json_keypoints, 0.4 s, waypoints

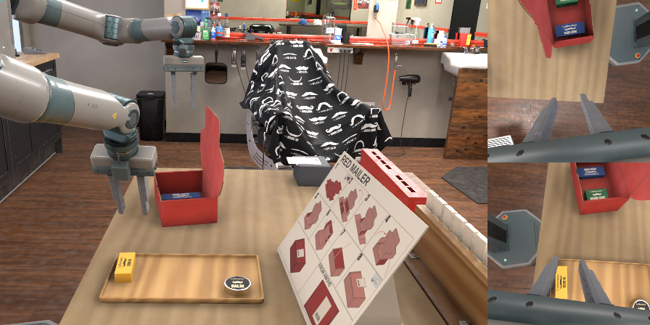R 417 -311 142, 10 36 -93, 96 -28 0, 44. L 607 270 257, 0 0 -100, -100 -1 0, 50. Base. Camera 397 -1377 594, 24 92 -31, 97 -24 3
{"right": {"points": [404.2, -355.0, 253.1, 385.9, -302.6, 142.0, 447.3, -320.3, 141.9]}, "left": {"points": [606.6, 270.6, 377.0, 571.7, 270.1, 257.0, 641.5, 270.4, 257.0]}, "base": [0.0, 0.0, 0.000]}

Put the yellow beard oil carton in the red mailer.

{"right": {"points": [388.1, -413.3, 198.6, 361.4, -364.5, 87.6, 424.8, -371.9, 87.4]}, "left": {"points": [606.9, 270.1, 376.9, 571.9, 269.7, 256.9, 641.8, 270.0, 256.9]}}
